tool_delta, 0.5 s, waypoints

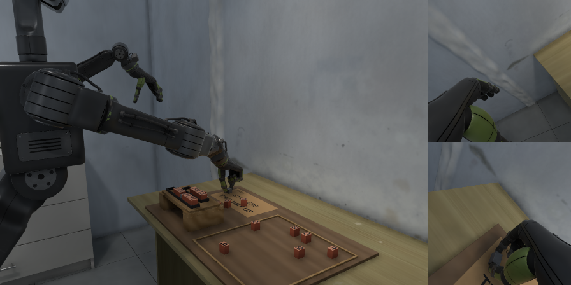R 49 433 1220, 3 100 5, 62 -6 78, 9, tips 15 30 125, 15 65 126, 7 43 74, -10 40 66, -21 40 59. L -282 108 1430, -1 100 0, -81 -1 -59, 96, tips 15 12 123, 21 -106 124, 4 -106 125, -13 -107 122, -28 -104 102. Base. Camera 462, 0 20 98, 100 1 0

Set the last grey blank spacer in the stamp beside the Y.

R499500492500500500491t501510497i501491497m500500496r500500496l500500497 L500500500 B499499500
